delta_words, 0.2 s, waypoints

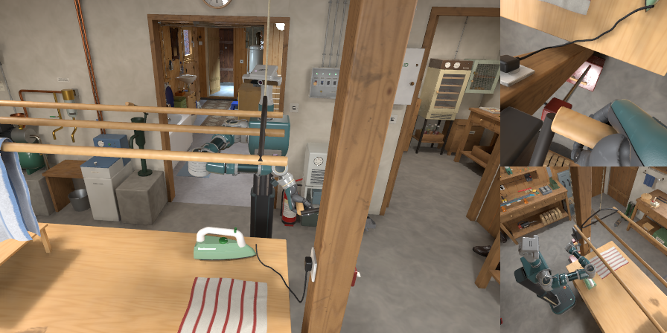R 267 647 979, 87 22 -43, -24 97 2, 0, tips 18 42 124, 21 49 120, 6 36 97, -10 31 91, -19 33 83. Camera 939, 1 42 91, 100 -2 0

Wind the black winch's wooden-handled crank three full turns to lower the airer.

R right 37 down 47 near 2 tipaway 0t502523491i499492496m500499499r500500499l501500501
